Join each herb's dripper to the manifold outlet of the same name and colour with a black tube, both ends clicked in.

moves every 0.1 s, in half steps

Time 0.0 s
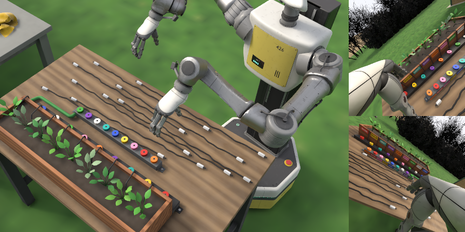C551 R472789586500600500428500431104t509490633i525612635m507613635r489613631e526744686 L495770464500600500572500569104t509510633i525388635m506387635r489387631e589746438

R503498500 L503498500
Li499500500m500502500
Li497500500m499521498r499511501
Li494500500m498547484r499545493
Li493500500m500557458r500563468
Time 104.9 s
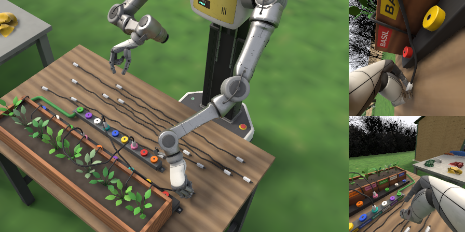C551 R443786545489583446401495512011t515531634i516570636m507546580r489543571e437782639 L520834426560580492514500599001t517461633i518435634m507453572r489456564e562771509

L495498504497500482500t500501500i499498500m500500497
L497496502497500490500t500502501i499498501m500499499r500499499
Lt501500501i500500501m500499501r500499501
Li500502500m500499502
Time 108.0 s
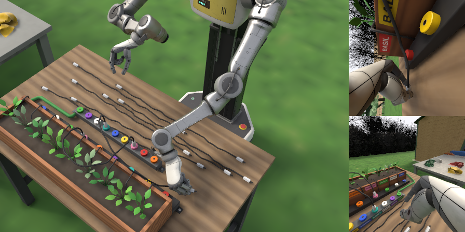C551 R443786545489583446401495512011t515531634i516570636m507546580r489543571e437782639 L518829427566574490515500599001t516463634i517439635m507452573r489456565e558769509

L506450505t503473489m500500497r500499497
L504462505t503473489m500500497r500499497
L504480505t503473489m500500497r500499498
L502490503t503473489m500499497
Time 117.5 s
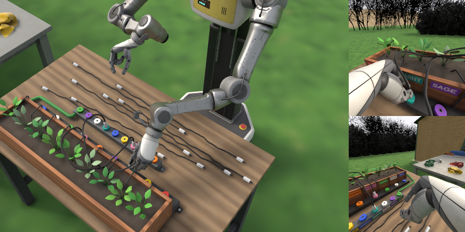C551 R443785545489583446401495512011t515531634i516570636m507546580r489543571e437782639 L462815446447585497495501600000t517461634i518439636m507453580r489457571e566781516

L498512501t500496500i500505500
L498520501i501506499
L500526503t500496499i501507498
L501530502t501491497i502512496m500500499r500500499
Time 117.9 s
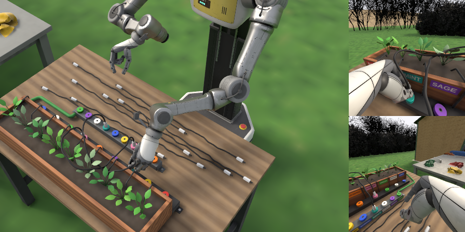C551 R443785546489583446401495512011t515531634i516570636m507546580r489543571e437782639 L462817446447585496495501600000t516462635i518440637m507453580r489457571e565781517

L503532500t501490497m500500498r500499498
L503526500t502487497m500500497
Lt502486496i502515495r500500498
L505502504t502485496i502516495m500500498r500500498
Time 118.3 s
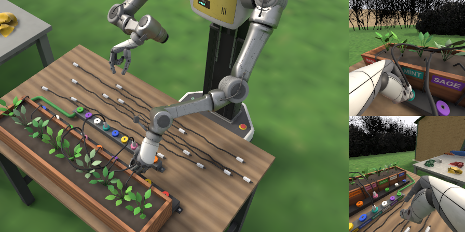C551 R443786545489583446401495512011t515531634i516570636m507546580r489543571e437782639 L462821445447585497495501600001t516464635i517439637m507453577r489456569e565781518

L507502502t502484495i503517494
L504500502t502483495i503519494m500499498
L501496502t502482494i503520493r500500499
L498492501t502480493i503521492
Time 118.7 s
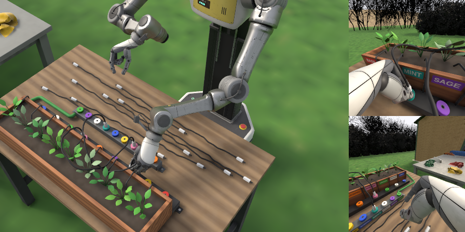C551 R443786545489583446401495512011t515531634i516570636m507546580r489543571e437782639 L462821446447585497495501600001t516464635i517439637m507453575r489456567e565782518

Lt503479493i504521492m500500499r500500499
Lt503477492i504522491r500499498
Lt503476492i503523491m500500497r500499497
Lt503475491i502524490m500500497
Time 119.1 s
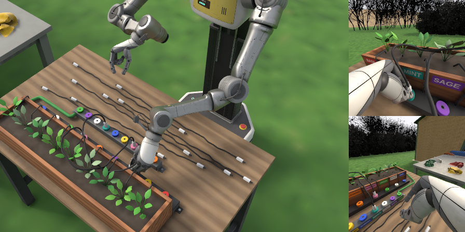C551 R443785545489583446401495512011t515531634i516570636m507546580r489543571e437782639 L462821445448585497495501600001t516464635i517440637m507452573r489455565e564781518

Lt503475491m500500497r500499497
Lt503475491m500500497r500499497
L502492503t503476491
Lt503476491m500499498
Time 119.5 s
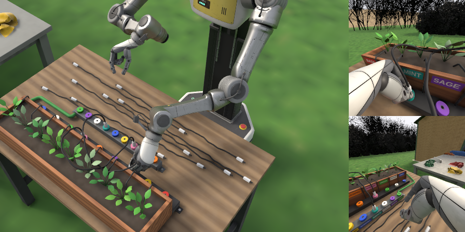C551 R443786545489583446401495512011t515531634i516570636m507546580r489543571e437782639 L462821446448585497495501600001t516463635i517439637m507452569r489454561e564781518

Lt503476491m500499498r500499499
L502498503t503476492
Lt503476492
Lt502480494i504520493
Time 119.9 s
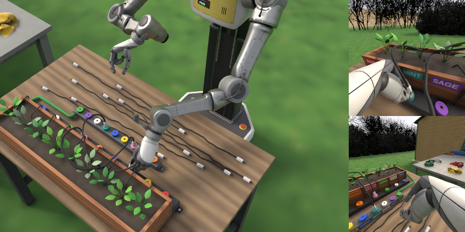C551 R443786545489583446401495512011t515531634i516570636m507546580r489543571e437782639 L462820446447585497495501600002t516463635i517439637m507451568r489453560e565781518

L501496502t501492498i501508498
L504494502t500501500i499500500
Li498500500
L503494500i499499500
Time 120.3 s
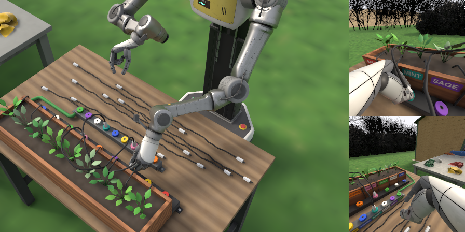C551 R443786545489583446401495512011t515531634i516570636m507546580r489543571e437782639 L462820446447585497495501600005t516466636i517438637m507451568r489453560e565781518

L498486501t500500499
L496478501t500502499i500497499
L496474501t499504499i499492498m500501503r500501503
L496476501t499506499i499489496m500501506r500501505
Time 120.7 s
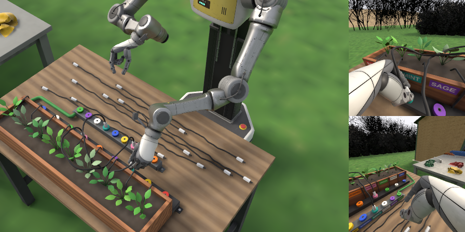C551 R443786545489583446401495512011t515531634i516570636m507546580r489543571e437782639 L461816446447585497495501600008t515468635i517436636m507452568r489453561e564781517

L498482501t499503500i499493499m500501504r500501506
Lt500499500i500499501m500501507r500501506
Lt500497500r500502505
Lm499500505r500502504
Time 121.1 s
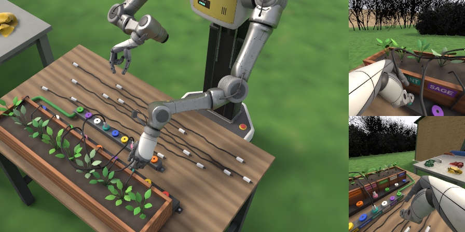C551 R443786545489583446401495512011t515531634i516570636m507546580r489543571e437782639 L461814446447585497495501600012t515470635i516430636m507454576r489455569e564780517

Lt500498500
Lm500500502
L503500500m500500502
L503502500
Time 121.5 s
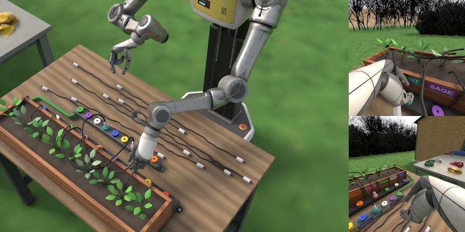C551 R443786545489583446401495512011t515531634i516570636m507546580r489543571e437782639 L461814446447585497495501600010t515468635i517430636m507454579r489457571e564780517

hold
hold
hold
Lt501496500i500505500
Lt501494500i500506500
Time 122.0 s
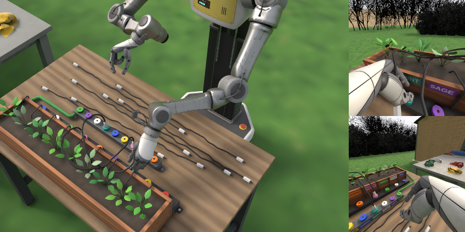C551 R443786545489583446401495512011t515531634i516570636m507546580r489543571e437782639 L461815446447585497495501600006t516466635i517433636m507453580r489457571e564780517

Li501507500
Lt501495500i501507500
Lt501495500i501507500
Lt501495500i501507499
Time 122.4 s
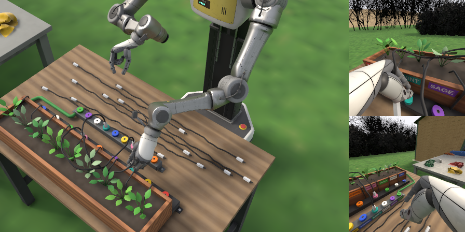C551 R443786545489583446401495512011t515531634i516570636m507546580r489543571e437782639 L461815446447585497495501600000t517459635i518441636m507453580r489457571e564780517

Lt501495500i501507498
Lt501495500i501506498
Lt501494500i500504499
Lt501493499
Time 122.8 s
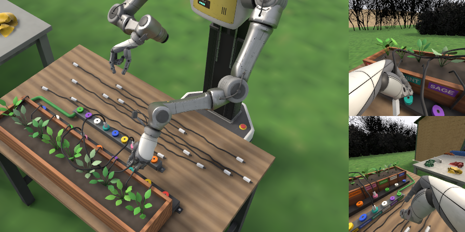C551 R443786545489583446401495512011t515531634i516570636m507546580r489543571e437782639 L461815446447585497495501600000t517457636i518444636m507453580r489457571e564780517

Lt501493499
Lt502487495i502511496m500500499r500500499
Lt503473488i504524489m500500497r500500497
L503500500t506460479i508537479m500500496r500500497
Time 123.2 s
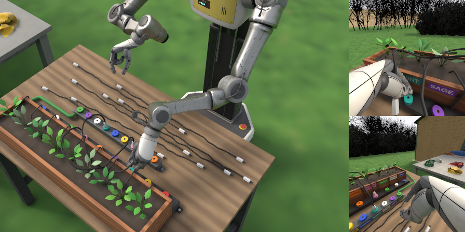C551 R443786545489583446401495512011t515531634i516570636m507546580r489543571e437782639 L461815446447585497495501600000t518454635i519444636m506453578r489457569e564780517

L504504502t506457475i509541474r500500497
L508514501t506457476i508541474m500500497r500500497
L508520501t506458475m500500497r500500497
L507522502t506458476m500500497r500500497
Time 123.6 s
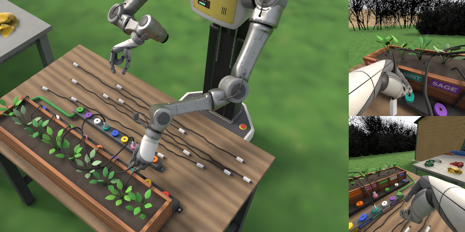C551 R443785545489583446401495512011t515531634i516570636m507546580r489543571e437782639 L462818446447585497495501600000t518453635i518444636m506453575r489457565e564781517

L504518502t506458476m500500497r500499497
L503516500t506458476m500500497r500499497
L503512500t506458476m500500497e498496497
Lt506458476m500500497r500499498
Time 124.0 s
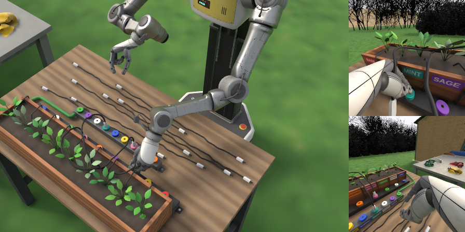C551 R443786545489583446401495512011t515531634i516570636m507546580r489543571e437782639 L462822446447585497495501600000t518453635i518444636m506452571r489456562e565782518

L506500501t506458476m501500497
L506498501t506458476m501499497r500499499
L504496502t506458476m500499498r500498499
L498490501t506458476m500499498
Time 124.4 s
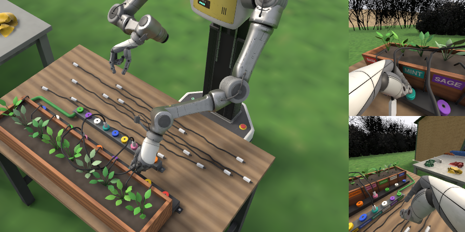C551 R443785545489583446401495512011t515531634i516570636m507546580r489543571e437782639 L463822446447585497495501600000t518453635i518444636m507451568r489453560e565782518

L496488501t506458476
Lt506458476
Lt506458476
Lt506458476
Lt506458476
Lt506458476
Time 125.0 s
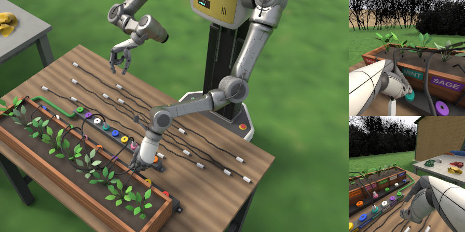C551 R443785545489583446401495512011t515531634i516570636m507546580r489543571e437782639 L462821446447585497495501600000t518453635i518444636m507451568r489453560e565781517

Lt505464480i508536479m500500501r500501501
L504498502t501484492i503516492m500501506r500502505
Lt498507499i499494499m500502509r500504508
L503496500t498514500i498487500m500500507r500503508
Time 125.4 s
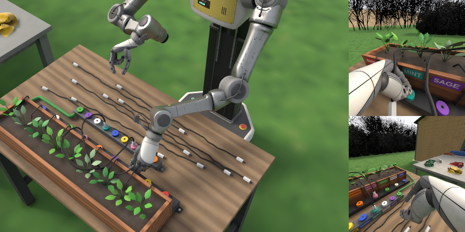C551 R443786545489583446401495512011t515531634i516570636m507546580r489543571e437782639 L462821446447585497495501600000t517456634i519442635m507453575r489456567e565781518

L500488500m500500506r500501506
L498478501m500501504
L496470501m499501503
L494470502r500500501
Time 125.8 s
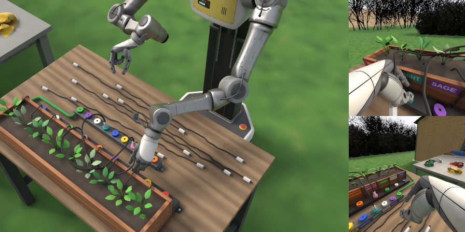C551 R443786545489583446401495512011t515531634i516570636m507546580r489543571e437782639 L461816445447585497495501600009t516468635i517432636m507453580r489457571e564781517

L497478502
hold
hold
hold
L513498501t500501500i500499500
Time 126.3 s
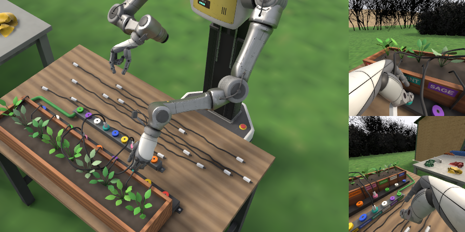C551 R443786545489583446401495512011t515531634i516570636m507546580r489543571e437782639 L461815446447585497495501600009t515468635i517432636m506453580r489457571e564780516

L524496500499502496500
L541496495500502490500t499504500i499496500
L550496491499502486500t499505500i499494500
L555502487500502480500e528490477
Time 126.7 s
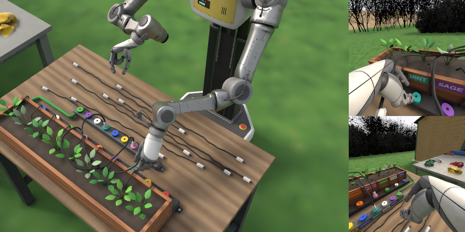C551 R443785545489583446401495512011t515531634i516570636m507546580r489543571e437782639 L468814445452588497496501600014t515471635i516428636m506453580r489457571e569781515

L558504485501504477500t500499500i500500499e524486475
L557504483500504473500t500501500i500498500e518484477
L556504482500504470500t499505499i500495500
L553502481501504467500i500493500
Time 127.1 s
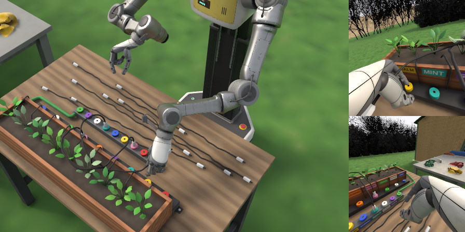C551 R443786545489583446401495512011t515531634i516570636m507546580r489543571e437782639 L480816441469595498499502600019t515474634i517425635m506453580r489457572e574779510

L553502481500506466500
L553502481500506463500t500502500
L552502480499506461500
L549498479499506458500
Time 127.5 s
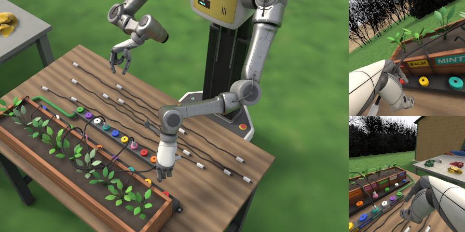C551 R443785545489583446401495512011t515531634i516570636m507546580r489543571e437782639 L492817437495600498503502600025t514478634i517420635m506453580r489457572e574774506

L549498479499506458500
L549496479499506461500
L549498479500504463500
L540496483499504468500
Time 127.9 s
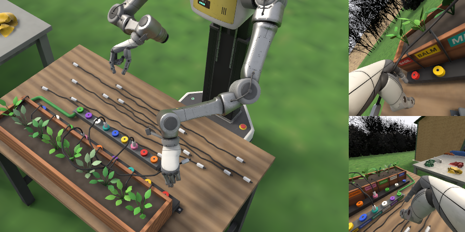C551 R443786545489583446401495512011t515531634i516570636m507546580r489543571e437782639 L503817432523597497508501600025t514478634i517420635m506453580r489457572e572769503

L529496489500504476500
L516496495
L507496500499500496500
hold
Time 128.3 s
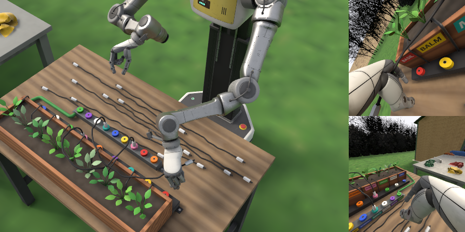C551 R443786545489583446401495512011t515531634i516570636m507546580r489543571e437782639 L508817430534594497510500600025t514478634i517420635m506453580r489457572e571767502

L501498502
hold
L502502503t500503500i500497500
L506508505t499506500i500494500e502498499
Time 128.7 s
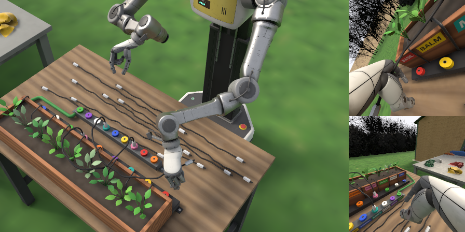C551 R443786545489583446401495512011t515531634i516570636m507546580r489543571e437782639 L508817430534594497509500600028t514480634i517419635m506453580r489457572e571767502

L511518509t499508500i500492500
L520528510
L522538514
L523540515
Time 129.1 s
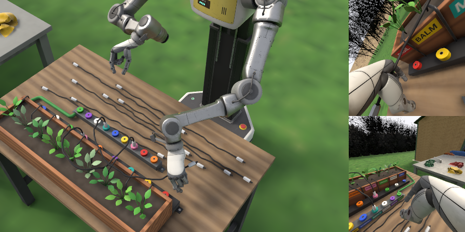C551 R443785545489583446401495512011t515531634i516570636m507546580r489543571e437782639 L511824432534594497509500600038t513486634i517412635m506453580r489457572e574770503

L522538516
L519530513
L514520509
L506510505
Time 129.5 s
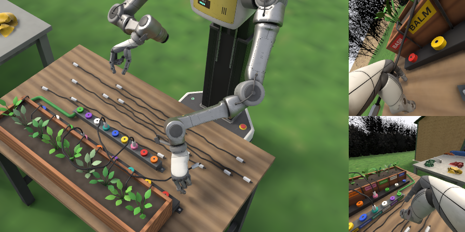C551 R443785545489583446401495512011t515531634i516570636m507546580r489543571e437782639 L515830434534594497509500600038t513486634i517412635m506453580r489457572e578774505

hold
hold
L501496502
hold
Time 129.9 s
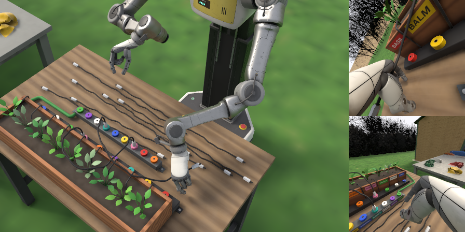C551 R443786545489583446401495512011t515531634i516570636m507546580r489543571e437782639 L514830434534594497509500600038t513486634i517412635m506453580r489457572e578774505

hold
hold
Lt500502501i500497501m500500502
Lt499507501i502491501m500498516r500501508
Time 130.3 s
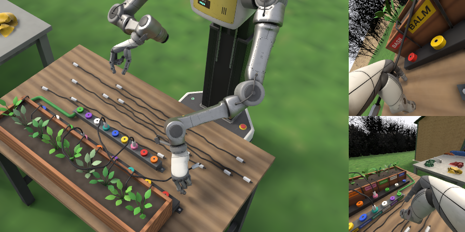C551 R443785545489583446401495512011t515531634i516570636m507546580r489543571e437782639 L515830434534594497509500600040t512488634i517409636m506453582r489457572e578774505

Lt497515501i505483501m499481540r499494534
Lt497519499i506485500m499449549r498469554
Lt498515497i506486498m501446534r501440547
Lt499508498m501460512r503445524
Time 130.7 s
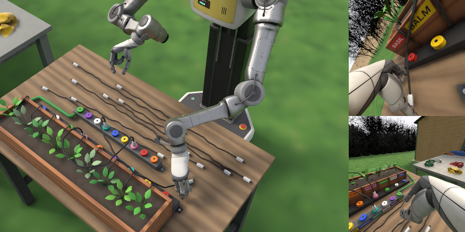C551 R443785545489583446401495512011t515531634i516570636m507546580r489543571e437782639 L515830434534594497509500600095t509508633i524390635m506402635r489414632e578774505

Li502496499m501478502r499462504
Lr499482499
hold
hold
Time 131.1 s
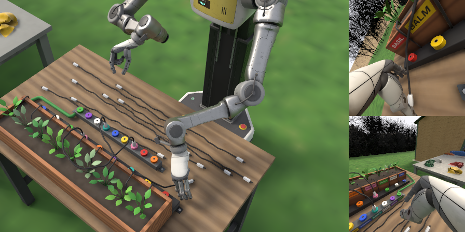C551 R443785545489583446401495512011t515531634i516570636m507546580r489543571e437782639 L515830434534594497509500600104t509510633i525388635m506387636r489387632e578774505

hold
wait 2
Li498500500m500508500r500503500
Li496500500m499538491r499524499
Li493500500m499559467r499556482
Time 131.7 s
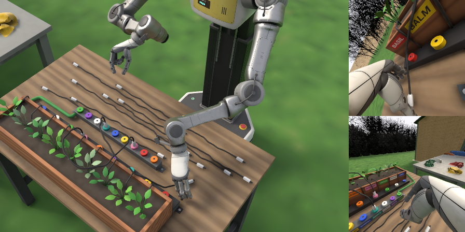C551 R443785545489583446401495512011t515531634i516570636m507546580r489543571e437782639 L515830434534594497509500600099t509510633i523387635m506403635r488395632e578774505

Li494500500m500550449r500561455
Li496500500m501524457r502539443
Lm501506479
Lm501501493
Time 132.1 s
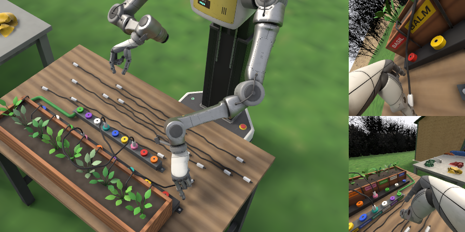C551 R443785545489583446401495512011t515531634i516570636m507546580r489543571e437782639 L515830434534594497509500600073t509510633i517389635m506453582r489457575e578774505

Lr500500496
Lm500500499e495492494
Le502476479
Le507460465
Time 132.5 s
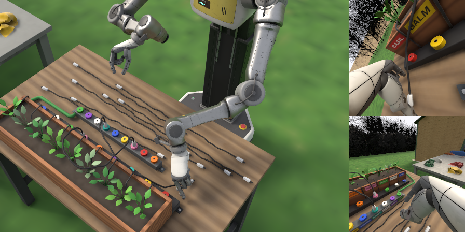C551 R443785545489583446401495512011t515531634i516570636m507546580r489543571e437782639 L514830434534594496509500600073t509510633i517390635m507453580r489457571e578772503

Le508450460
Le503446460
Le499444464
Le495442466
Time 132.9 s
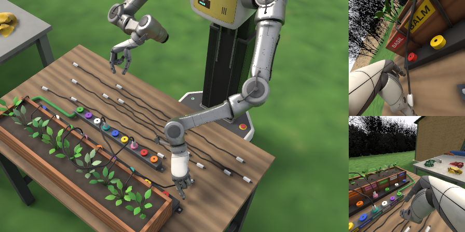C551 R443785545489583446401495512011t515531634i516570636m507546580r489543571e437782639 L515831434534594496509501600073t509510633i517390635m507453580r489457571e581761495

Le489440468
L500494500503498500500t501496501i500502501e484446475
L502490499504494499500t501492501i499506501e478466486
L500482500508488497500t502490500i500509500
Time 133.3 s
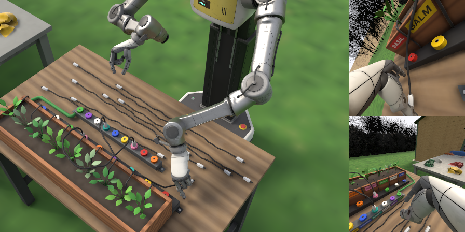C551 R443786545489583446401495512011t515531634i516570636m507546580r489543571e437782639 L515830434534594498508499600067t509506634i516393636m507453580r489457571e579751490

L499472498511478495500t502490500i500509500
L499462498514472492500t502490500i500509500
L500458497516468491500t502490500i500510500
L503458498517466490500t502490500i500510500
